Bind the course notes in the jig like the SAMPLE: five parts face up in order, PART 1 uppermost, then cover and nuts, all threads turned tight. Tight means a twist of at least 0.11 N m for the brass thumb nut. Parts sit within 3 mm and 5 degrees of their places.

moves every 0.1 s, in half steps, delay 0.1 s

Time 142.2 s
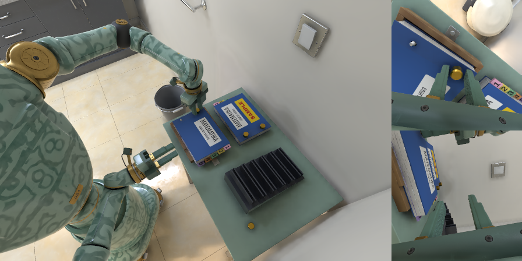C558 R469657328585498553493400506040e421632232 L487675381503600499555500584027e424605419

L499498498499386503500
L499500498499388503500
L500500500498388501500
L500498500498388501500
L497498499498388501500
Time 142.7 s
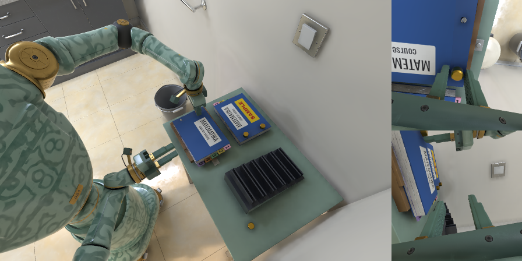C558 R469658328585498553493400506040e421632232 L487675381501600501453500589027e426605419

L499500498498388501500
L500498500498394501500
L500498500498434501500
L498500501500476500473
hold
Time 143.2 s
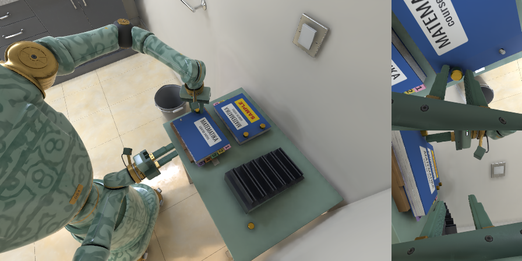C558 R469657328585498553493400506040e421632232 L487675381499600500402499517027e426605418

hold
hold
L499498498500508500500
L499498498500546500500
L498498501500588500500
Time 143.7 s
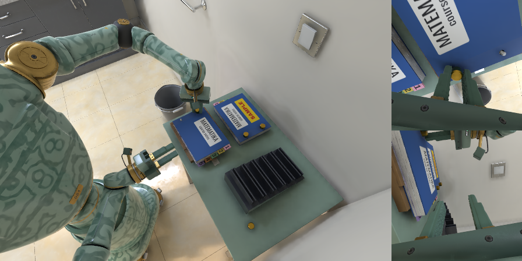C558 R469658328585498553493400506040e421632232 L487675381499600500402499518019e426605418

L498498501500608500500
L498498501500610500500
L500498500500610500500
L500498500500610500500
L500498500500610500500
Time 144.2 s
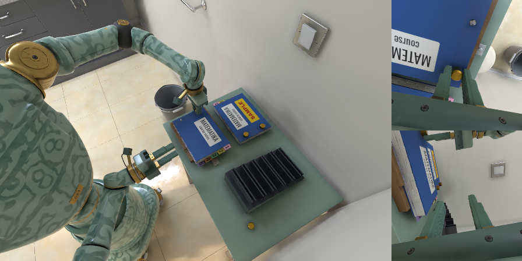C558 R469657328585498553493400506040e421632232 L486675381500600500456500590019e426606418

L500498500500610500500
L500498500501610502500
L500498500501610502500
L502498499500610500500
L501498497500612500500
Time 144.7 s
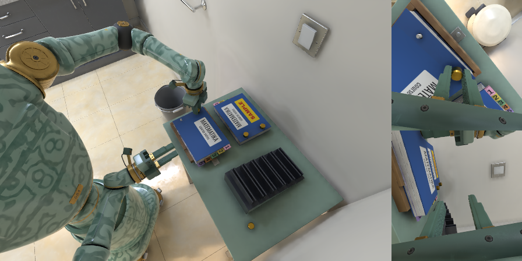C558 R469657328585498553493400506040e421632232 L486675382500600500555500584019e426607418

L501498497500610500500
L501498497500610500500
L501498497500610500500
L498498497500610500500
L498498497500612500500
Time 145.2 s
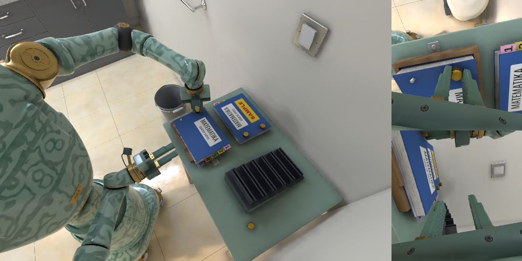C558 R469657328585498553493400506040e421632232 L487675382500600500600500495019e425608418

L500498496500612500500
L500498496500610500500
L500498496498610501500
L498498497499610503500
L498498497500610500500
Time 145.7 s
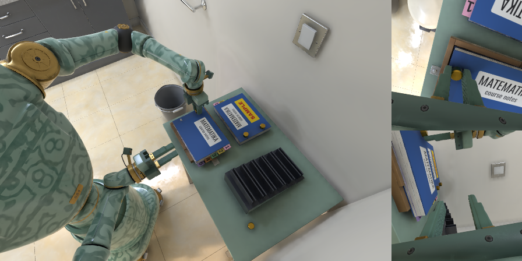C558 R469658329585498553493400506040e421632232 L487675382500600500546500411019e425609418

L498498497500610500500
L498498497500610500500
L498498497500610500500
L498498497500604500500
L498498497500564500500
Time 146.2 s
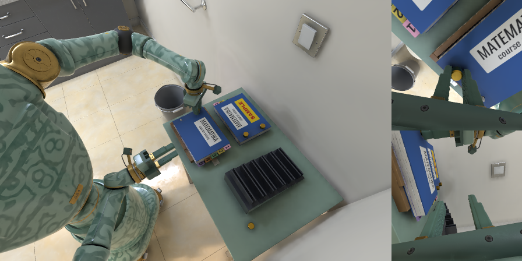C558 R469658328585498553493400506040e421632232 L487675381500600500448500415019e424610417

L499498498500522500500
hold
hold
L499498498500500500510
L499498498500500500508
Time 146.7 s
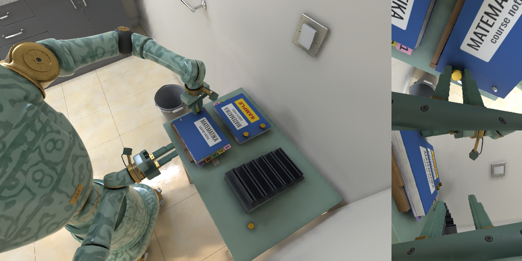C558 R469658328585498553493400506040e421632232 L487675381500600500426500433019e424611417

hold
hold
L498500501500492500500
L498500501500454500500
L500500500500412500500
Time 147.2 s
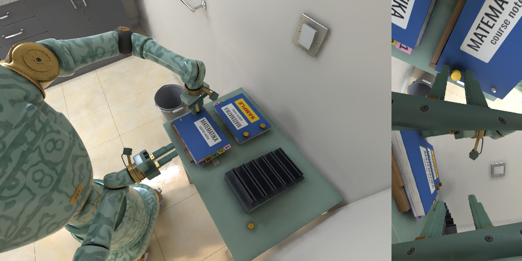C558 R469658328585498553493400506040e420632232 L487675381500600500430500428027e424611417

L500498500500392500500
L498498501500388500500
L500498500500386500500
L500500500500386500500
L500500500499388498500
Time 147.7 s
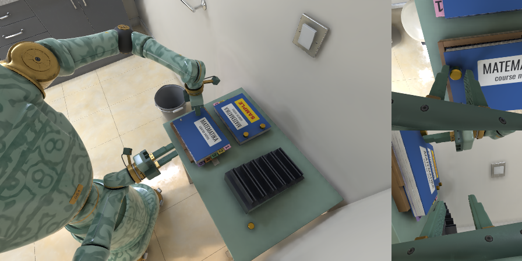C558 R469657328585498553493400506040e421632232 L487675381500600500524500403027e425609418

L498498501500388500500
L498498501500388500500
L499498503500388500500
L498500501500388500500
L497500499500386500500
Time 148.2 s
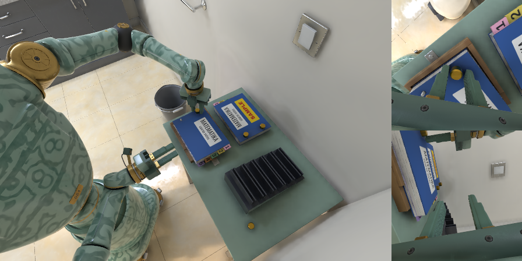C558 R469657328585498553493400506040e421632232 L487675381500600500596500473027e425608418

L499498498500386500500
L500498500500388500500
L498498501500388500500
L498500501500388500500
L497500499500388500500
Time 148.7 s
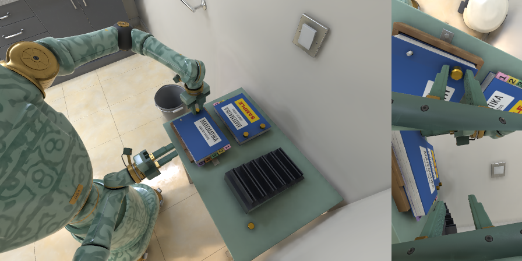C558 R469657328585498553493400506040e421632232 L487675381500600500571500571027e425607418

L499498498500388500500
L499498498499386498500
L499500498499388498500
L500500500500388500500
L500498500500388500500
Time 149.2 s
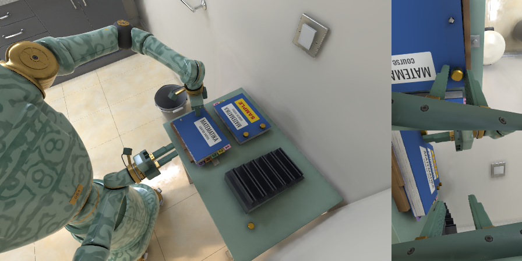C558 R469657328585498553493400506040e421632232 L486675381500600500473500596027e426606418

L499498498500388500500
L497498499500388500500
L500498500500388500500
L500498500499394498500
L499500498499434498500
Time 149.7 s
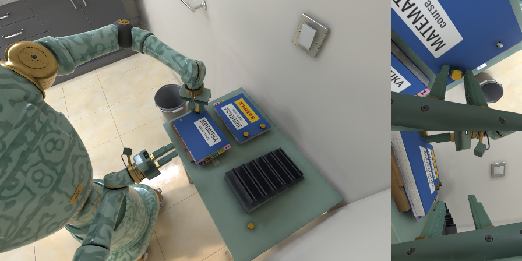C558 R469657328585498553493400506040e421632232 L487675381499600500403499525027e426605418

L499500498500476500473
hold
hold
hold
L500498500500510500500
L498498501500548500500
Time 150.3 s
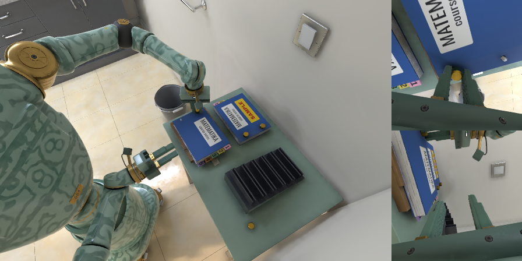C558 R469657328585498553493400506040e421632232 L487675381500600500400500505019e426605418

L498498501500588500500
L498498501500608500500
L500498500500612500500
L500498500501612502500
L500498500501612502500
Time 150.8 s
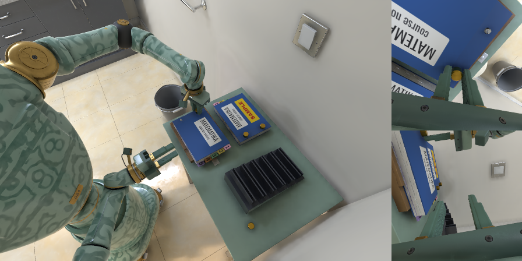C558 R469657328585498553493400506040e421632232 L486675381500600500432500573019e426605418

L500498500500612500500
L500498500500614500500
L500498500500614500500
L499498498500612500500
L499498498500612500500
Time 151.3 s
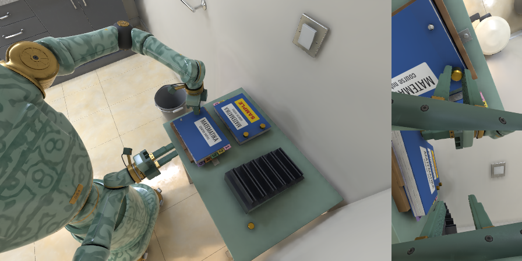C558 R469657328585498553493400506040e421632232 L486675382500600500530500595019e425606418

L501498497500612500500
L501498497500612500500
L501498497500614500500
L500498496500614500500
L500498496500612500500
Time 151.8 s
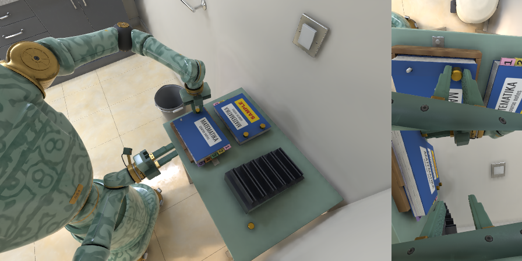C558 R469658329585498553493400506040e421632232 L487675382500600500598500521019e425608418

L500498496500612500500
L498498497500614500500
L497498495500612500500
L500498496500612500500
L500498496500614500500
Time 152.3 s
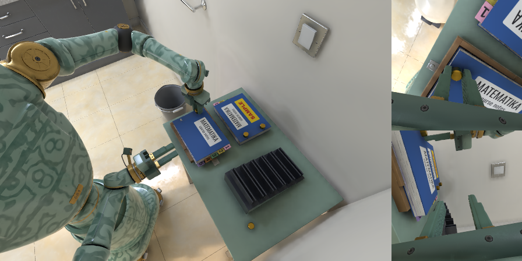C558 R469658328585498553493400506040e421632232 L487675382501600500566500425019e425609418

L498498497501612502500
L498498497501612502500
L498498497500612500500
L498498497500614500500
L496498498500606500500
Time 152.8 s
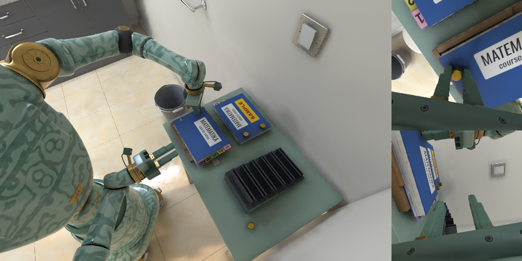C558 R469658328585498553493400506040e421632232 L487675381500600500468500405019e425610417

L496498498501566502500
hold
L499498498498504501500
hold
hold
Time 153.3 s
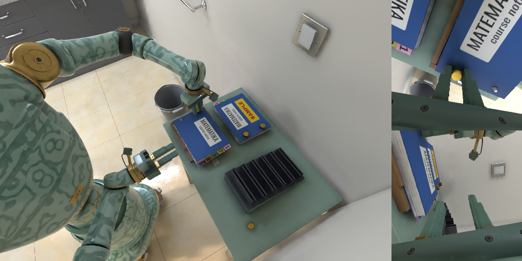C558 R469658328585498553493400506040e421632232 L487675381500600500425500434019e425611417

L497498499500498500510
L497498499500498500508
hold
hold
L500500500500492500500
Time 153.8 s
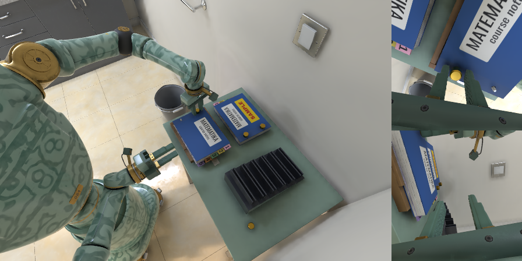C558 R469657328585498553493400506040e420632232 L487675381500600500426500433027e424611417

L500500500500454500500
L500500500500412500500
L500498500500392500500
L500498500500388500500
L500498500500388500500
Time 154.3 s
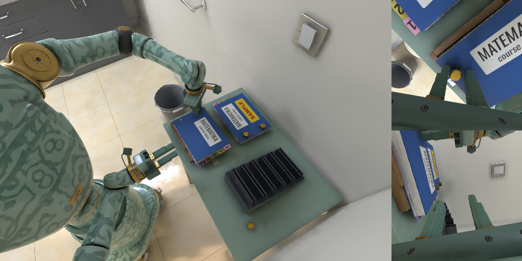C558 R469657328585498553493400506040e420632232 L487675381500600500472499404027e425610417

L498500501500388500500
L498500501499388498500
L498498501502388499500
L498498501500386500500
L500498500500386500500
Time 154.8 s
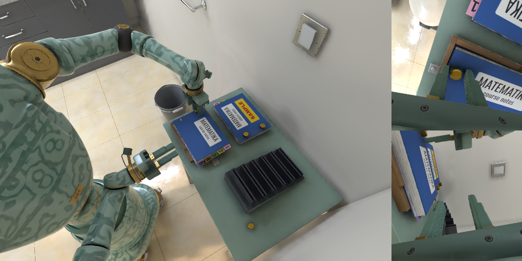C558 R469657328585498553493400506040e421632232 L487675381500600500569500428027e425609418

L500500500500388500500
L500500500500388500500
L498498501500388500500
L498498501500388500500
L497498499499388498500
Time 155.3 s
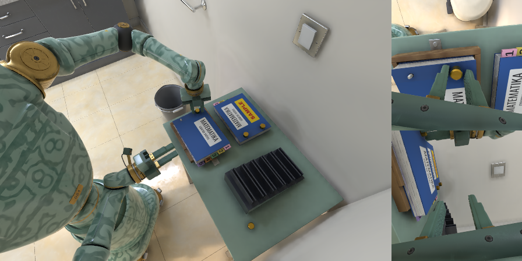C558 R469657328585498553493400506040e421632232 L487675381500600500597500525027e425607418

L497500499499388498500
L497500499500388500500
L500498500500388500500
L500498500500386500500
L499498498500388500500
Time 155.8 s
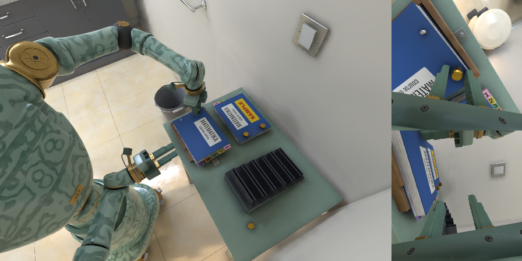C558 R469657328585498553493400506040e421632232 L486675381500600501526499597027e426606418

L499500498500388500500
L499500498499388498500
L499498498499388498500
L500498500500388500500
L500498500500386500500
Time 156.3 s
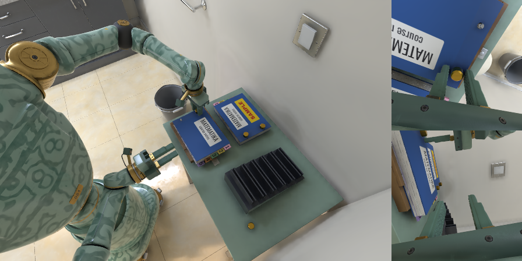C558 R469657328585498553493400506040e421632232 L486675381500600500429500570027e426605418

L500500500499394498500
L500500500499434498500
L499498498500478500473
L499498498
L499498498500500500500
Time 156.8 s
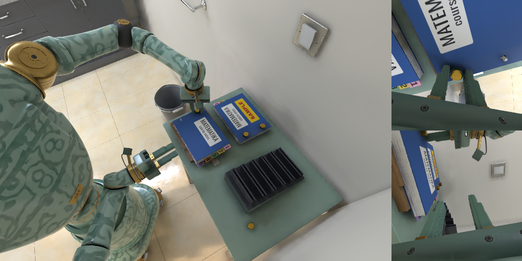C558 R469657328585498553493400506040e421632232 L487675381500600500400500505019e426605418

hold
L499498498500508500500
L497498499500548500500
L498498501500590500500
L498498501500608500500
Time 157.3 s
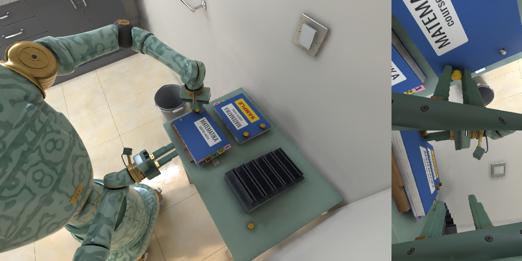C558 R469658328585498553493400506040e421632232 L487675381500600500404500529019e426605418

L500498500500612500500
L500498500500612500500
L500498500501612502500
L500498500501614502500
L500498500500614500500
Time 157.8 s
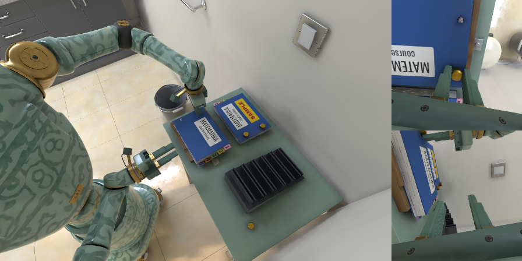C558 R469657328585498553493400506040e421632232 L486675381500600500478500597019e426606418

L500498500500612500500
L499498498500612500500
L499498498500612500500
L499498498500612500500
L499498498500612500500
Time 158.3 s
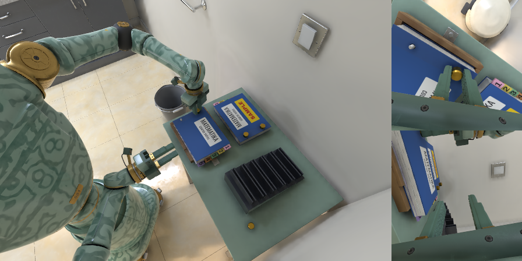C558 R469658328585498553493400506040e421632232 L487676382500600500574500567019e425607418

L501498497500612500500
L501498497500614500500
L500498496500614500500
L500498496500612500500
L498498497500612500500
